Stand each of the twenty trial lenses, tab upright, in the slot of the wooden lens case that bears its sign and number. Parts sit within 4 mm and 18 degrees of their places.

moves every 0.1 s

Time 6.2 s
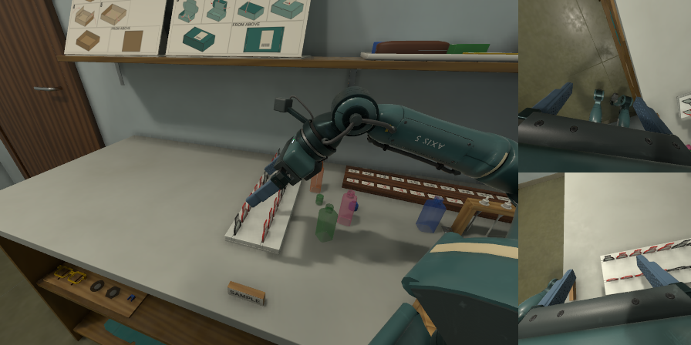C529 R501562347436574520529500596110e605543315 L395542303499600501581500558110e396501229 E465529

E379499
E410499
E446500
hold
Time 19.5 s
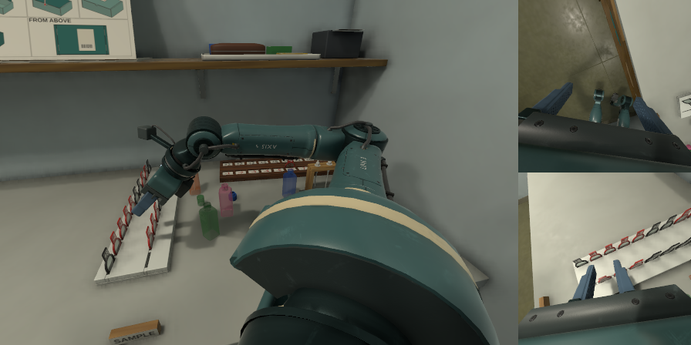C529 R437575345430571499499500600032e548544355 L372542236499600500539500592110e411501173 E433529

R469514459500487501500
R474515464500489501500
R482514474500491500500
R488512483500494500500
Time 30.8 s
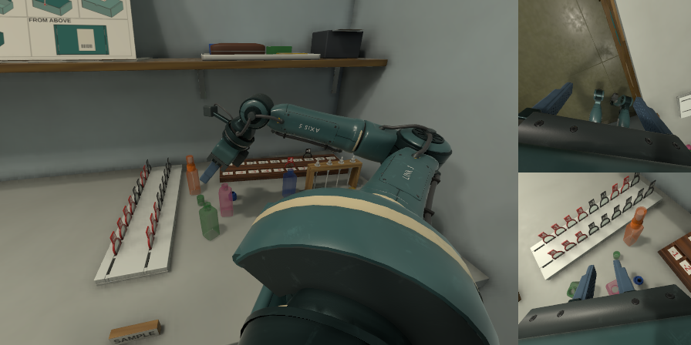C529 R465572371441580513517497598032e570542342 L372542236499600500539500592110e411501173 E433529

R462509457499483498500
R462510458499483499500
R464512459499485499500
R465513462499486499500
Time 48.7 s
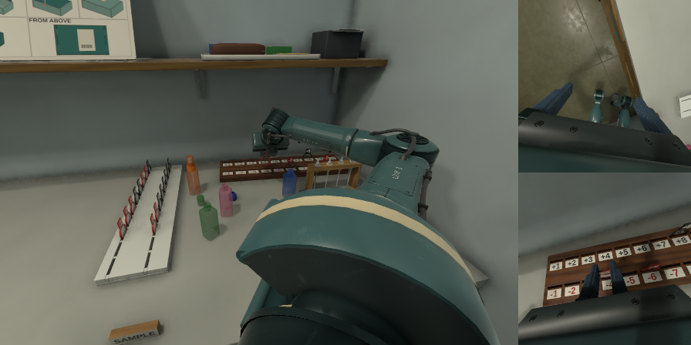C529 R506583433489570570599500515019e568545344 L372543236499600500539500592110e411501173 E433529

hold
R500501500500500500500
hold
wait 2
R499502499500501500500
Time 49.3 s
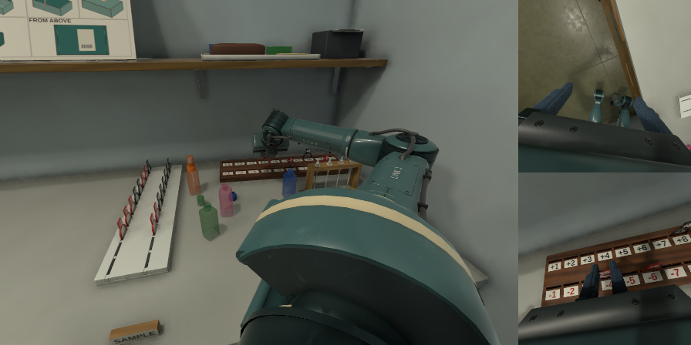C529 R506584433490570570599500515019e568545344 L372543236499600500539500592110e411501173 E433529

R499504499
R499505500
R500505500
R500506500
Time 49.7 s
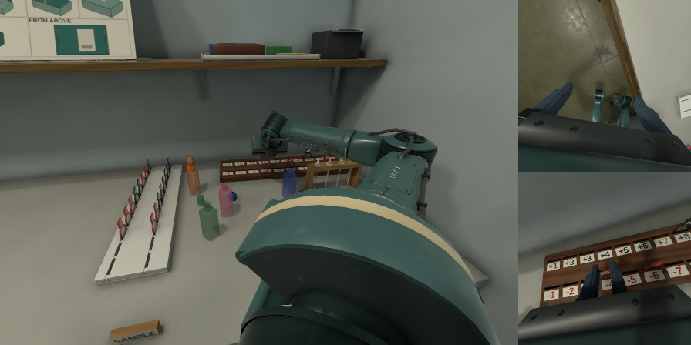C529 R506585433490570570599500514019e567545344 L372543236499600500539500592110e411501173 E433529

R500506500
R500505500
R500505500
R500506500
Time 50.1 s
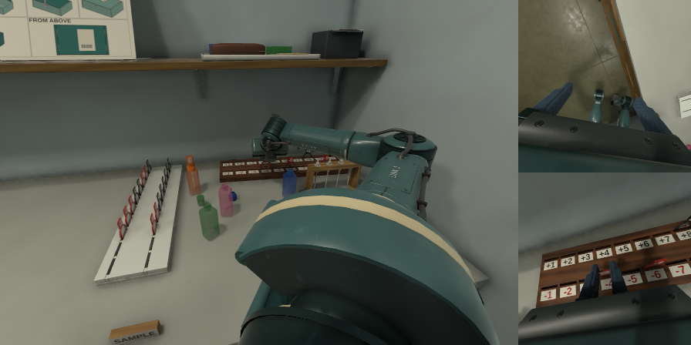C529 R506588433490570570599500514019e567545344 L372543236499600500539500592110e411501173 E433529

R500506500
hold
hold
hold
R500500500500500500510
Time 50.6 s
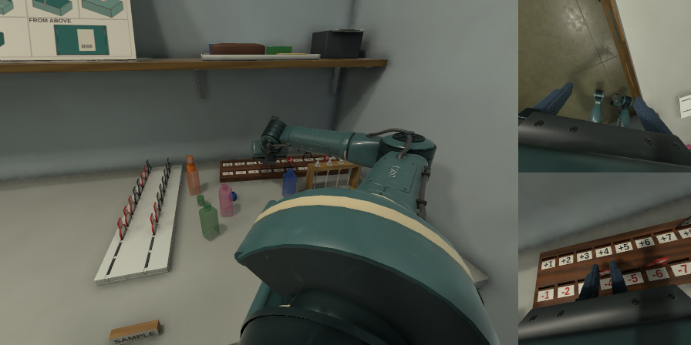C529 R506589433490570570599500514019e567545344 L372543236499600500539500592110e411501173 E433529

R500500500500500500509
hold
hold
hold
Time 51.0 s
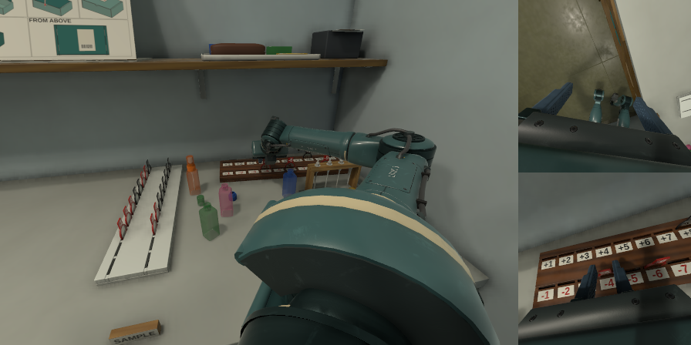C529 R506589433490570570599500514028e567545344 L372543236499600500539500592110e411501173 E433529

hold
hold
hold
hold
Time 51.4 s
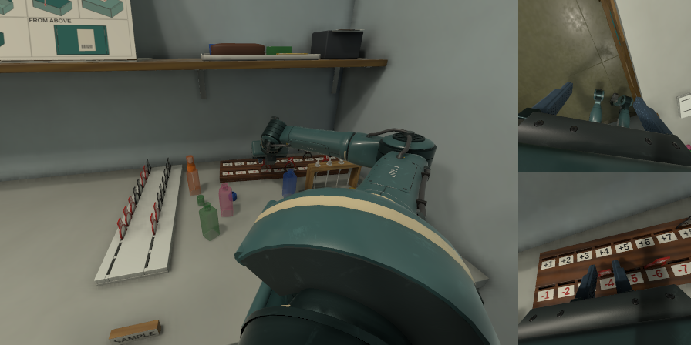C529 R506589433490570570599500514028e567545344 L372543236499600500539500592110e411501173 E433529

hold
hold
hold
hold
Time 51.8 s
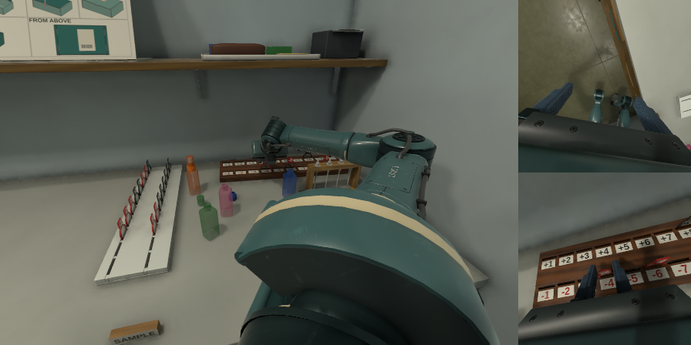C529 R506589433490570570599500514028e567545344 L372543236499600500539500592110e411501173 E433529

hold
R500489500500500500504
R499478499e501503498
R495474494500496500500
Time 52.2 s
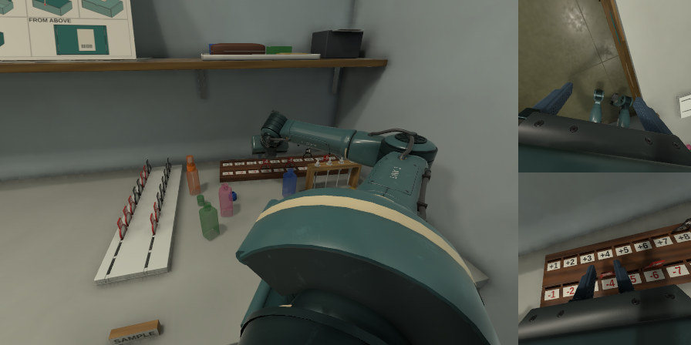C529 R505583432490570570599500515032e568545344 L372542236499600500539500592110e411501173 E433529

R490476489500491499500
R485480484499487498500
R481483479499484498500
R477486475499482498500
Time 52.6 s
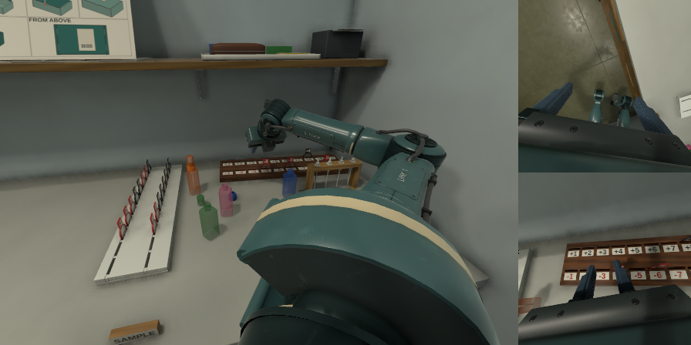C529 R499575425478572566594498534032e570545342 L372542236499600500539500592110e411501173 E433529

R474488472499481498500
R471491469498481498500e502502498
R470494466498481498500e500504500
R469495465499481499500e499502501
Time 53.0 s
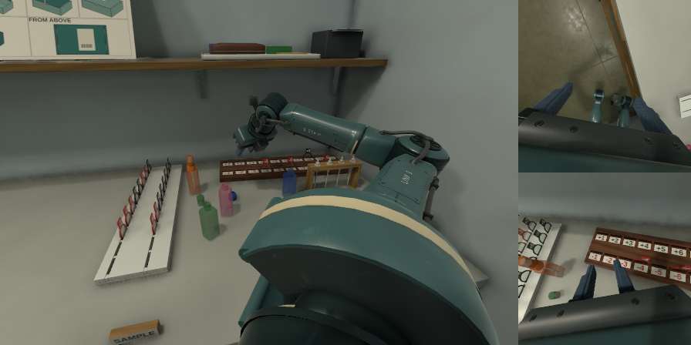C529 R486571411463574556581496559032e570546342 L372542236499600500539500592110e411501173 E433529

R468497464499480499500e497501502
R467499462498480498500e496501504
R466500461498480498500e492500507
R466501461499481498500e489500508
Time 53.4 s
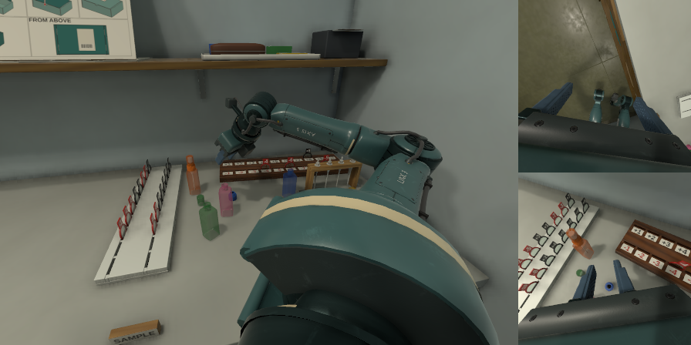C529 R473571395450576542561496579032e568546343 L372542236499600500539500592110e411501173 E433529

R466502461499481498500
R466503462498480498500
R467504462498480498500
R468505463499481498500
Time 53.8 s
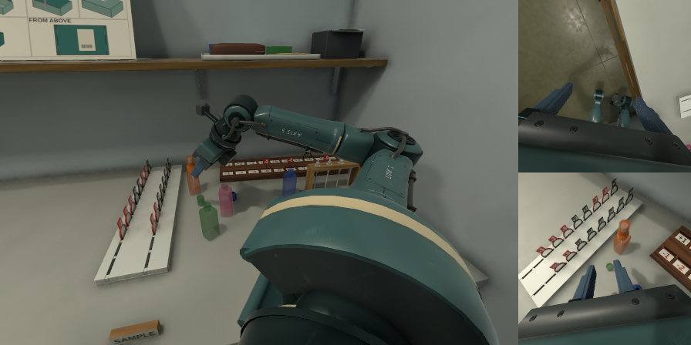C529 R459573379443578525536496593032e563545347 L372543236499600500539500592110e411501173 E433529

R469506464499481498500
R470507465498480498500
R472508467498480498500
R474509470499480499500
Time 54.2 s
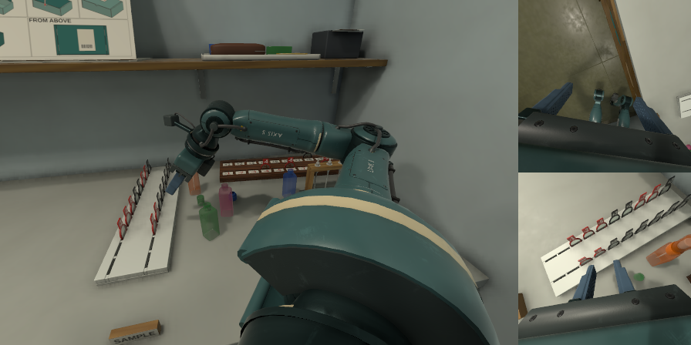C529 R446576364441580507508497600032e554544353 L372543236499600500539500592110e411501173 E433529

R475511472499481499500
R478512476499482498500
R481513479499484498500
R485514484499488499500
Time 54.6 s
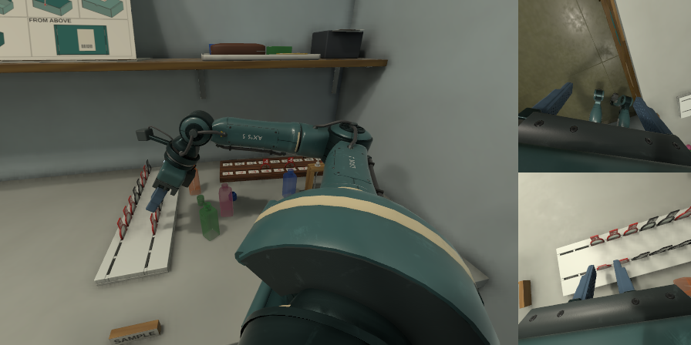C529 R437581354443582491483499598032e545544356 L372543236499600500539500592110e411501173 E433529

R488513489499492499500
R493509495499496499500
R497505499500498500500
R500502501
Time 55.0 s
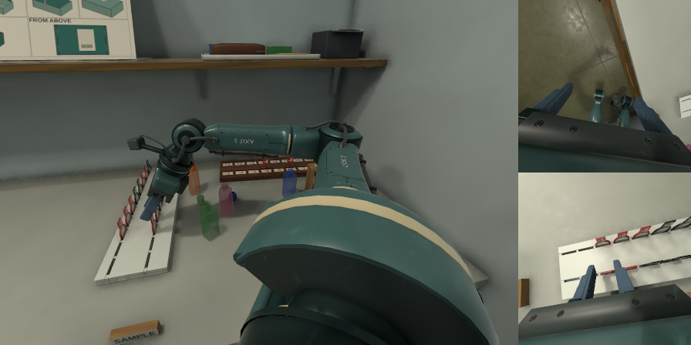C529 R435585352444582487477500597032e541545358 L372543236499600500539500592110e411501173 E433529

hold
hold
R501507500
R501513501500500500495
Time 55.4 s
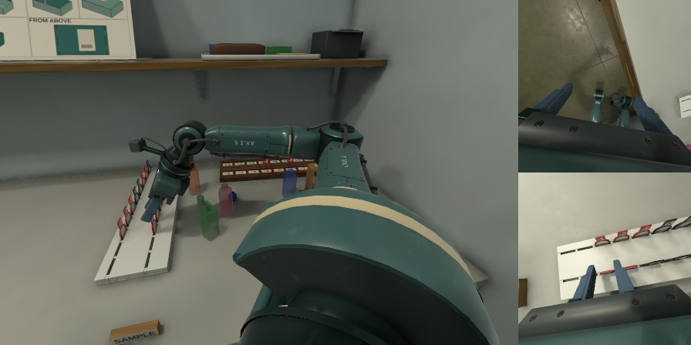C529 R435587352444582487477500597032e541545358 L372543236499600500539500592110e411501173 E433529

R500515501
R500511501
R500505500
hold
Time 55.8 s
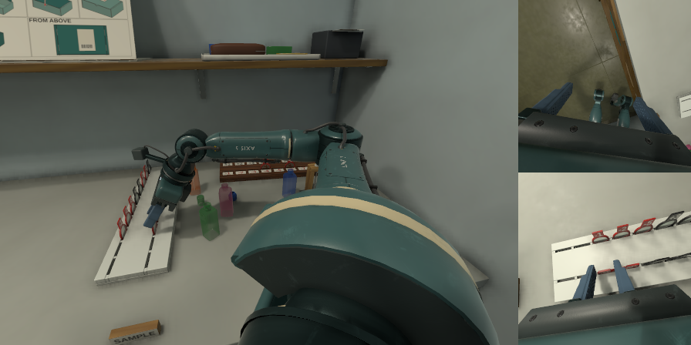C529 R435590352444582487477500597029e541545358 L372543236499600500539500592110e411501173 E433529

hold
R500500500500500500489
hold
hold
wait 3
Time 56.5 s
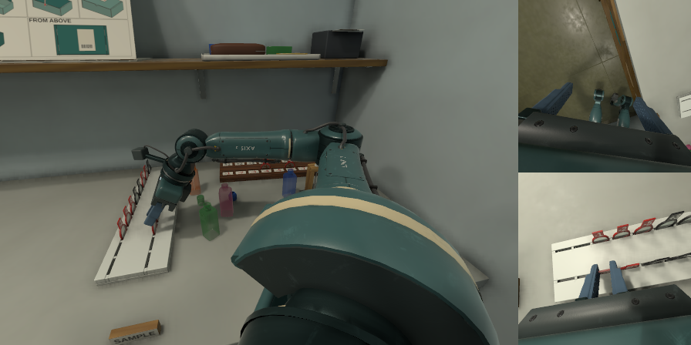C529 R435590352444582487477500597019e541545358 L372543236499600500539500592110e411501173 E433529

R500496500
R500492500
R500485500
R501480500500501500500
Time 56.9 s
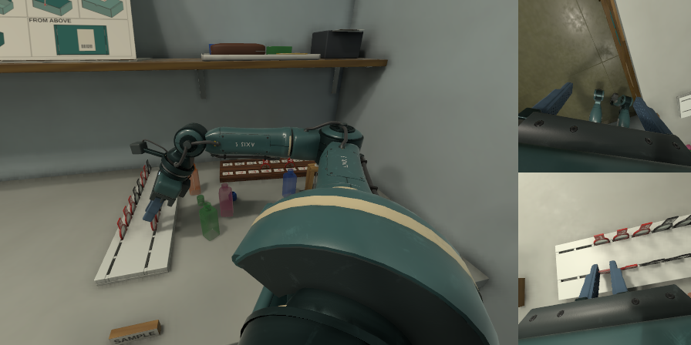C529 R435586352444582487477500597019e541545358 L372543236499600500539500592110e411501173 E433529

R507476502500503500500
R515475504500505500500
R523475510500508500500
R527476516500510500500
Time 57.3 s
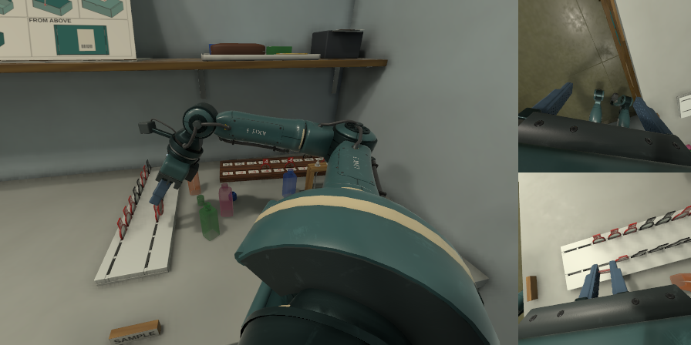C529 R442575356443582493486499599019e546544356 L372543236499600500539500592110e411501173 E433529

R530478522500512500500
R534480525500514499500e524505489 Le500500500
R537482529500515499500
R540483531500515500500
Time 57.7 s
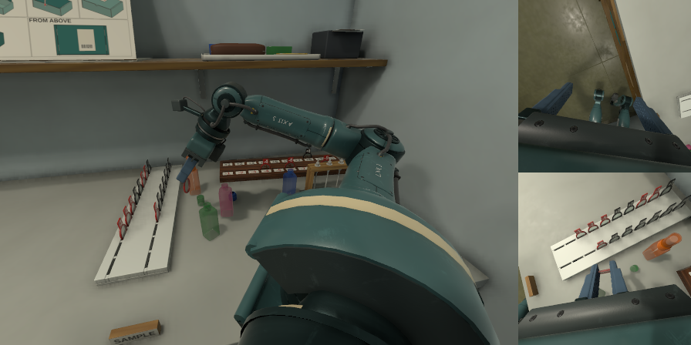C529 R457567367443582504506499600019e557545351 L372543236499600500539500592110e411501173 E433529

R543487532500515499500
R545489532501516499500
R547493532501516499500
R549496531500516500500e522507481
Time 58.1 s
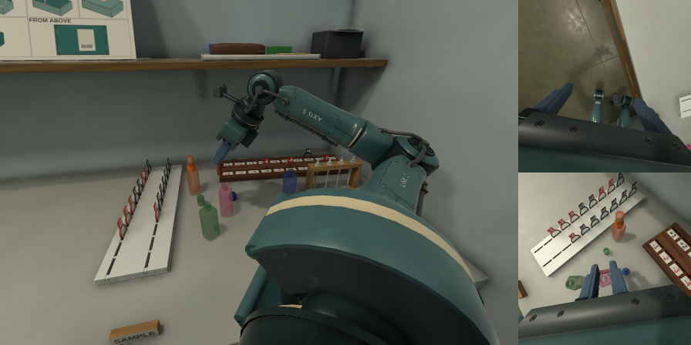C529 R476562381446582518529498596019e568547344 L372543236499600500539500592110e411501173 E433529

R550499530500516500500
R550502529501516499500
R551504527501516499500
R551505526500516500500e518505479
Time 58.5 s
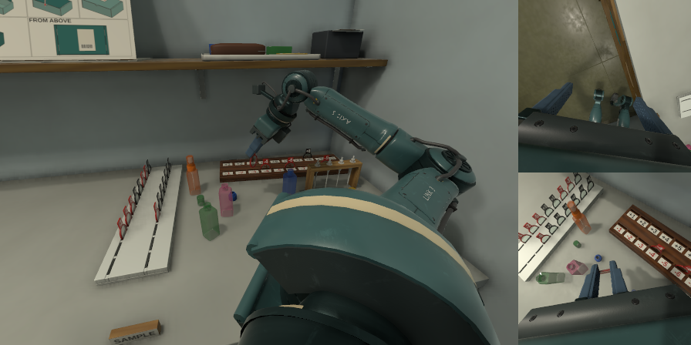C529 R498563393452582530550498586019e577549335 L372543236499600500539500592110e411501173 E433529

R551507526500516500500e514506482
R551509526500516499500e514505481
R552509526501515499500e511503484
R552509526501515499500e510502485
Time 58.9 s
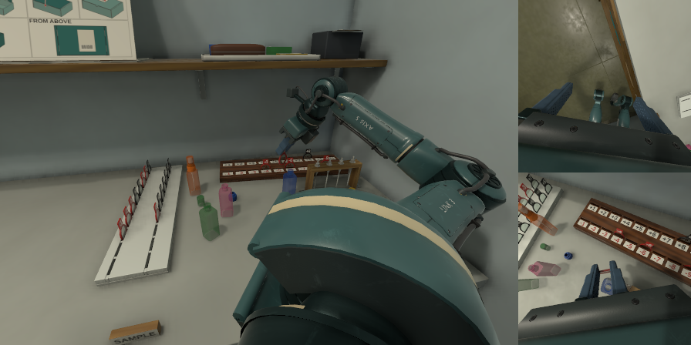C529 R517566403459582539567497575019e583552327 L372543236499600500539500592110e411501173 E433529

R551509526500515500500e507502489
R550509527500515500500e505501492
R551508528501515499500e502500497
R551507528501515499500
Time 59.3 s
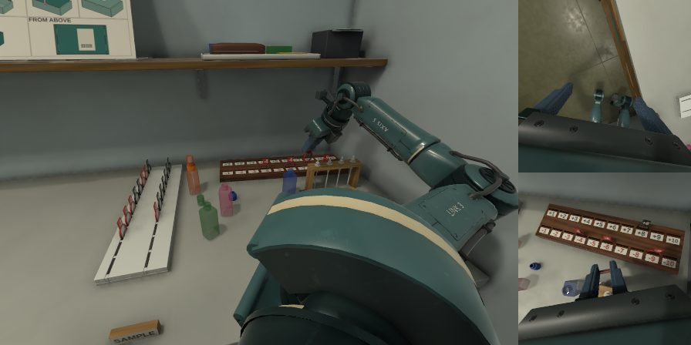C529 R541570416471582549583496556019e585552324 L372542236499600500539500592110e411501173 E433529

R550506528501515500500
R548507529500514500500
R545508530500514499500
R542508529501514499500e492498512
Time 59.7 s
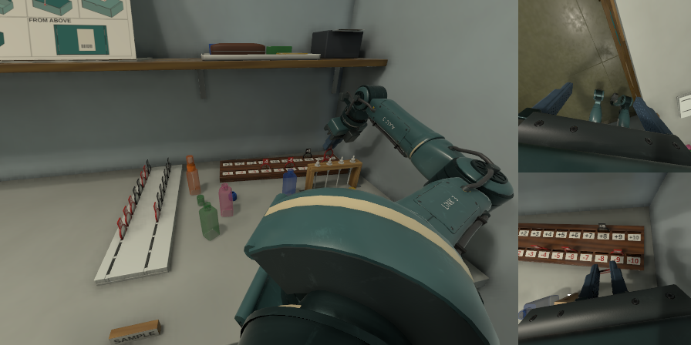C529 R561573428482582554592496538019e584550326 L372542236499600500539500592110e411501173 E433529

R537509527501514499500e490499515
R532510526501513499500e488500517
R523512524501511499500e488498516
R514514521501510500500
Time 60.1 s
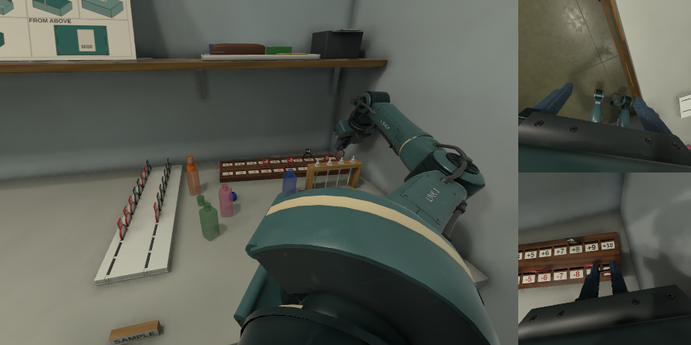C529 R573577437491582557597495523019e579550333 L372543236499600500539500592110e411501173 E433529

R505515517500508500500
R499515512500506500500
R498511507
R499506502
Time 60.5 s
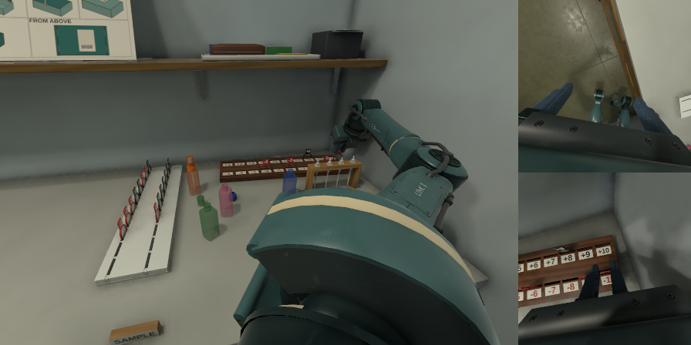C529 R574583443496582557599495514019e576550336 L372543236499600500539500592110e411501173 E433529

hold
hold
hold
R500501500
R500503500
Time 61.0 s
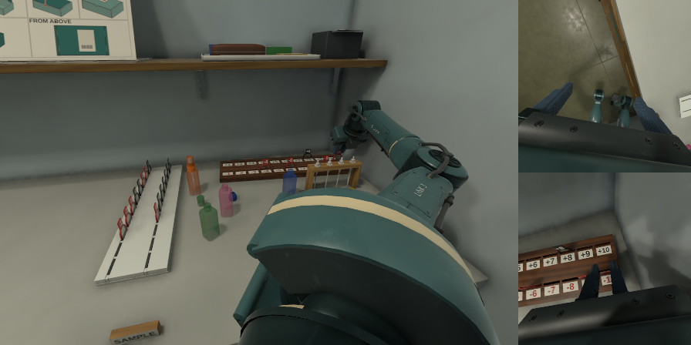C529 R574584443496582557599495514019e576550336 L372543236499600500539500592110e411501173 E433529

R500505499
R500506499
R500506500
R500505500
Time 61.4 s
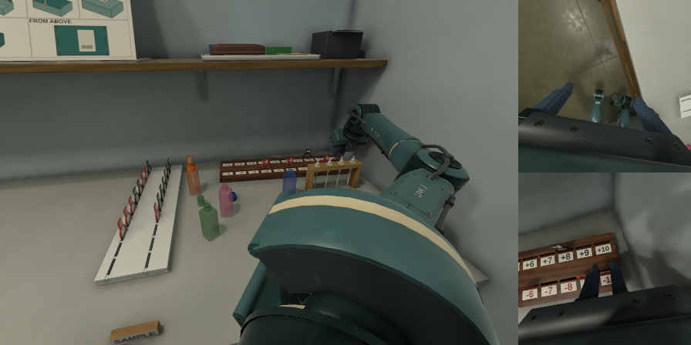C529 R574586442496582558599495514019e576551336 L372543236499600500539500592110e411501173 E433529

R500506500
R500506500
R500506500
R500505500
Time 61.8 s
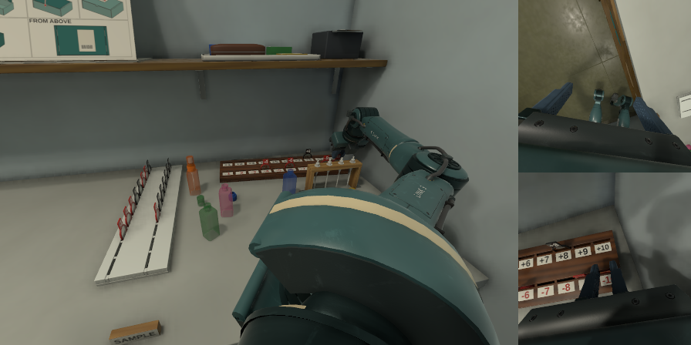C529 R574589442496582558599495514019e576551336 L372543236499600500539500592110e411501173 E433529

R500504500
hold
R500501500
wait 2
R500501500500501500510
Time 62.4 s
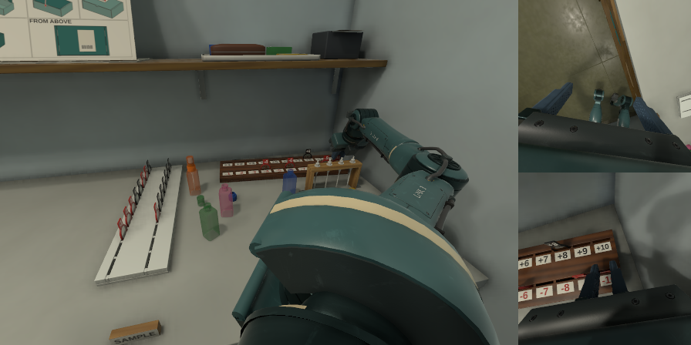C529 R574589443496582558599495514019e576552336 L372543236499600500539500592110e411502173 E433529

R500501500500501500509
hold
hold
hold
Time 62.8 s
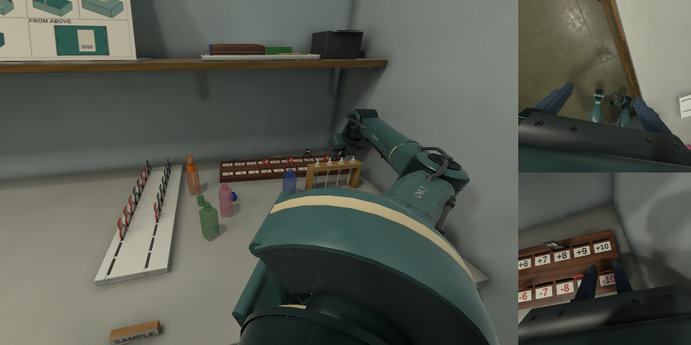C529 R574590442496582558599495513028e576552336 L372543236499600500539500592110e411501173 E433529

hold
hold
hold
R500489500500500500504
R498478499500499500500
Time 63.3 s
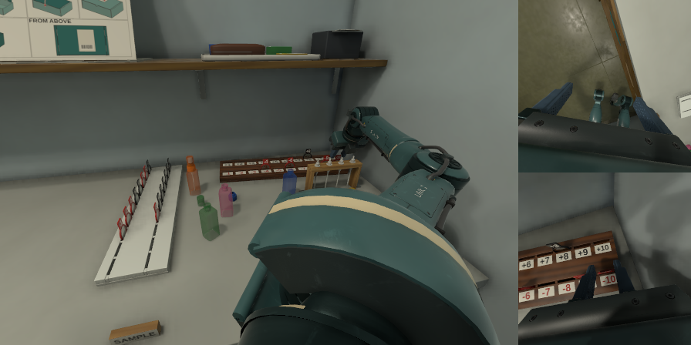C529 R574588442496582558599495513032e576551336 L372543236499600500539500592110e411501173 E433529

R488474493500497500500e503497498
R476475487500494500500
R466478481500492501500
R459481477500490501500
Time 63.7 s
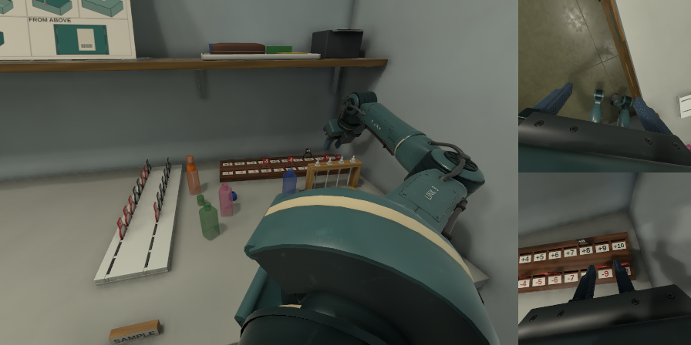C529 R565577437492582557598495521032e579549333 L372542236499600500539500592110e411501173 E433529

R453485475501488501500
R450488474501487502500e507505490
R448491473500485502500e504505494
R447492473500484502500e502506496
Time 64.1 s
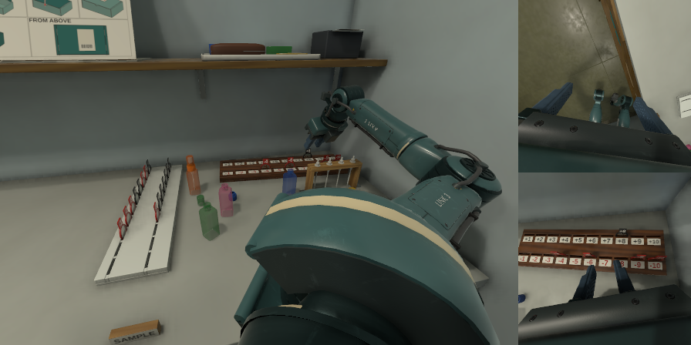C529 R544572427480581556592497539032e582550329 L372542236499600500539500592110e411501173 E433529

R447495472500483502500
R447496472500483503500
R447498473500483503500
R447498473501482503500e496504505
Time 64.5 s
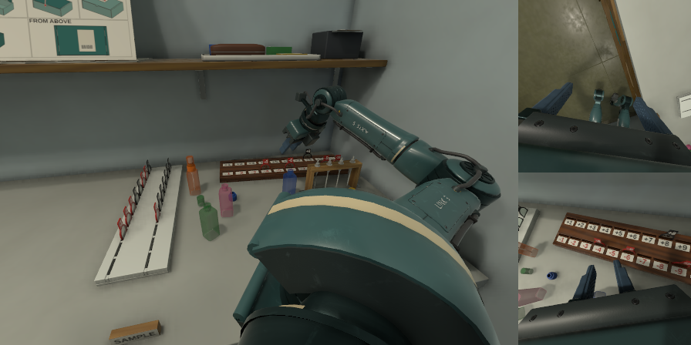C529 R522570415464580549580499560032e582551328 L372543236499600500539500592110e411501173 E433529

R447499473501482502500e494505508
R447500473501482502500e492504510
R447501473500482502500
R447500472500482503500
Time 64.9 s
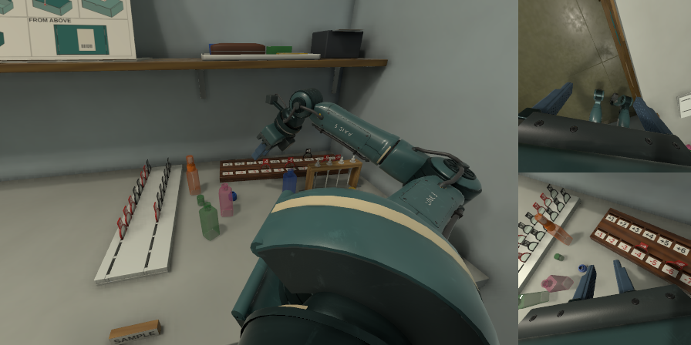C529 R500570403451578539562500578032e579552332 L372542236499600500539500592110e411501173 E433529

R448501472501482502500
R448502473501482502500e486499516
R448503473500482502500e483499518
R448502474500483502500e478497521
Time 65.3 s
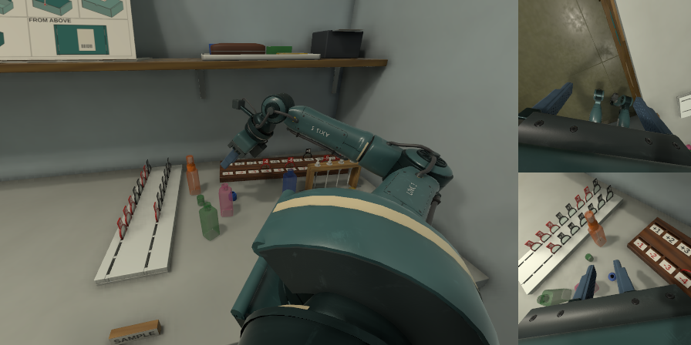C529 R475571390439576523537502593032e572551339 L372542236499600500539500592110e411502173 E433529

R448503473501483502500
R448504473501483502500
R449505474501484503500
R449506475501484502500
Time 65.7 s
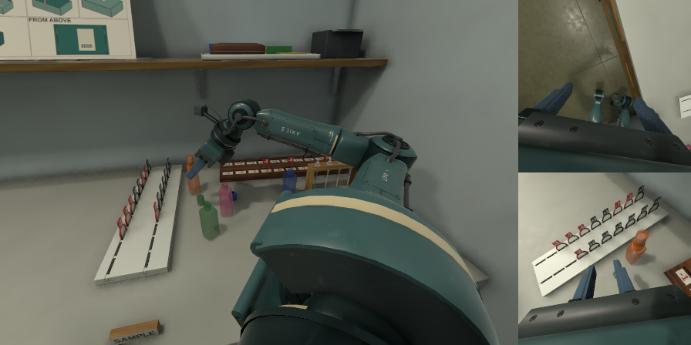C529 R453573378433574508513501599032e562548348 L372542236499600500539500592110e411501173 E433529

R450508474500485502500
R450509474500485502500
R450510475501486502500
R451510476501488502500
